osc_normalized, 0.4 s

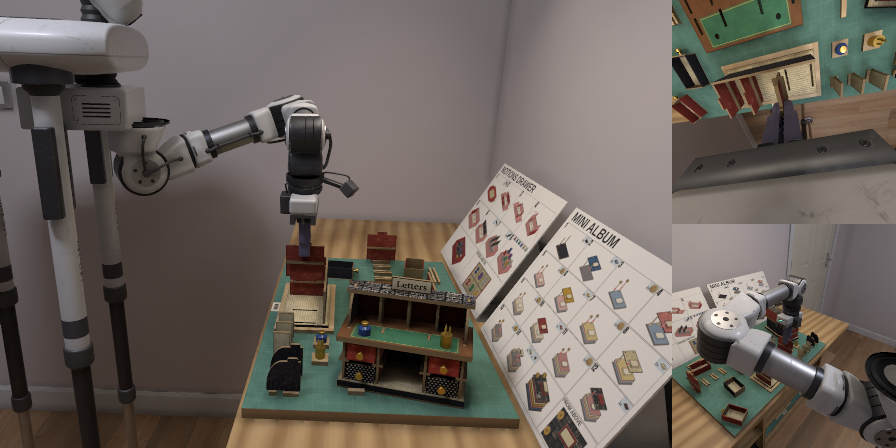R 581 -257 163, 2 10 -99, -17 -98 -10, 3. Base. Camera 480 -1208 506, 16 94 -29, 99 -16 3

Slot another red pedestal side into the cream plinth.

[-0.001, -0.002, -0.275, 0.000, 0.000, 0.000, 1.00, 0.000, 0.000, 0.000]
